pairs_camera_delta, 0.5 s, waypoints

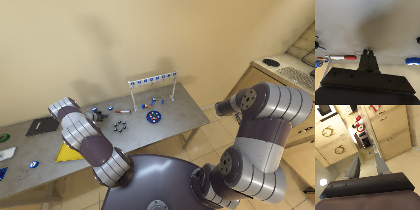R 529 5 569, 96 -6 28, -23 46 86, 46. L -441 92 903, 27 2 96, -91 -33 26, 5. Base. Head 9 51. Camera 781, 0 -63 -78

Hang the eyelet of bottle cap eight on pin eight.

R: position x=+0 y=+0 z=+0 | L: position x=-2 y=-4 z=-4 rotation rx=+0.1 ry=-0.3 rz=+0.1 grip=-5 | base forward=+0 left=+0 turn_left=+0.0 | head pan=-0.2 tilt=+0.0
